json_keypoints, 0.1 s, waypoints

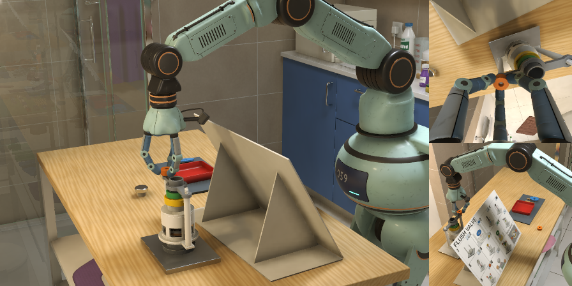R 642 58 185, 0 0 -100, 73 68 0, 21, tips 0 -17 146, 16 12 146, -17 9 146. Base. Camera 1096 1405 695, -37 -88 -30, -92 40 -2
{"arm": {"points": [642.0, 58.7, 304.5, 627.0, 44.4, 184.6, 656.9, 72.5, 184.5], "thumb": [0.0, -17.2, 146.3], "index": [15.6, 11.6, 146.2], "middle": [-16.9, 8.6, 146.0]}, "base": [0.0, 0.0, 0.000]}

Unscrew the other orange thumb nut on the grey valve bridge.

{"arm": {"points": [641.1, 61.0, 304.5, 634.2, 48.9, 184.5, 647.8, 72.4, 184.4], "thumb": [0.0, -4.6, 140.6], "index": [0.6, -1.4, 137.3], "middle": [0.1, 2.1, 137.4]}, "base": [0.3, -0.6, 0.000]}
